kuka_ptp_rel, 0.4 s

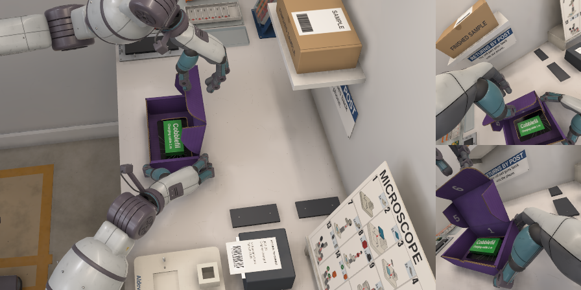R joints 66 32 -37 109 50 -49 64, 769 23 31, 0 83 -56, 100 0 1, 119, tips 21 -22 146, 30 131 152, 6 128 153. L joints 106 24 -43 91 46 -110 44, 841 97 248, -16 -1 -99, -99 -4 16, 35, tips 21 -30 153, 30 -85 155, 6 -86 155. Torso joints 327. Base. Camera 759 -731 1132, 9 59 -81, 99 -15 0

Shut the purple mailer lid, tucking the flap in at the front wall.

R: PTP_REL {A1 -0.06, A2 0.02, A3 0.00, A4 0.02, A5 -0.03, A6 0.04, A7 -0.01}
R: GRIP(114.6)
R: SET_thumb({thumb_x -1.1, thumb_y -0.1, thumb_z -0.4})
R: SET_index({index_x -0.3, index_y 0.4, index_z -0.1})
L: PTP_REL {A1 2.73, A2 1.35, A3 -6.48, A4 -1.37, A5 4.42, A6 4.97, A7 1.66}
